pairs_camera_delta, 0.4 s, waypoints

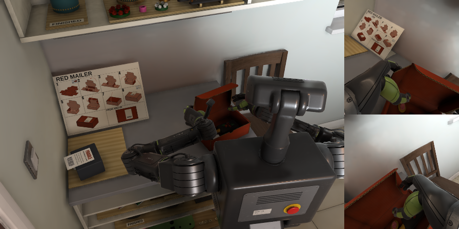R 282 -51 1318, -75 13 64, 45 -61 65, 61, tips 15 9 124, 23 85 125, 6 84 126, -10 40 66, -21 39 59. L 125 -15 1287, 42 -15 89, 88 29 -37, 60, tips 15 -10 124, 24 -85 126, 7 -84 125, -10 -40 66, -22 -39 60. Base. Camera 1794, -3 -75 -66

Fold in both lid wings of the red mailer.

R: position x=+1 y=-2 z=+3 rotation rx=+0.0 ry=-0.1 rz=-0.1 grip=-15 thumb thumb_x=+0 thumb_y=+10 thumb_z=+0 index index_x=+1 index_y=-9 index_z=+0 middle middle_x=+0 middle_y=-9 middle_z=-1 ring ring_x=+0 ring_y=+0 ring_z=-2 little little_x=+1 little_y=-1 little_z=-1 | L: position x=-2 y=-1 z=+1 grip=-10 thumb thumb_x=+0 thumb_y=-10 thumb_z=+0 index index_x=+0 index_y=-2 index_z=-1 middle middle_x=+0 middle_y=+9 middle_z=+0 ring ring_x=+0 ring_y=+0 ring_z=-1 little little_x=+1 little_y=+0 little_z=-1 | base forward=+0 left=+0 turn_left=+0.0
